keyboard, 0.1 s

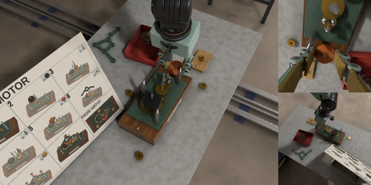R 129 762 661, 14 96 26, -89 0 46, 54. Camera 834, 0 81 58, 100 0 0

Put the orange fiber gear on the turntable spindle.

> d1 r9 w1 x6
